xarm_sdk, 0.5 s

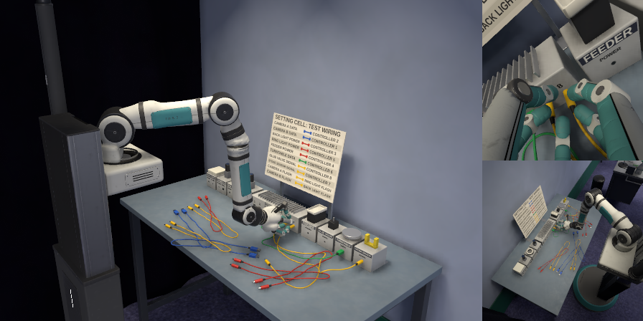R 654 -209 882, 90 1 -44, -44 -1 -90, 29, tips 0 -22 147, 21 -7 147, 13 18 147, -13 19 147, -21 -7 146. Base. Camera -523 -1367 1748, 59 73 -34, 78 -63 0
arm.set_servo_cartesian([654.0, -209.1, 882.4, -115.9, -0.1, -89.2])
arm.set_gripper_position(156)
arm.move_thumb(0.0, -21.9, 146.6)
arm.move_index(21.2, -6.7, 146.8)
arm.move_middle(13.3, 18.1, 146.8)
arm.move_ring(-13.4, 18.9, 147.0)
arm.move_little(-20.9, -6.7, 146.4)
base.move(0.0, 0.0, 0.0)

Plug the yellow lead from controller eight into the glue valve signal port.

arm.set_servo_cartesian([597.1, -235.8, 930.8, -120.2, -0.2, -76.8])
arm.set_gripper_position(90)
arm.move_thumb(0.0, -16.3, 144.4)
arm.move_index(13.5, -4.7, 143.2)
arm.move_middle(7.9, 11.1, 143.2)
arm.move_ring(-8.1, 11.1, 143.4)
arm.move_little(-13.6, -4.7, 143.3)
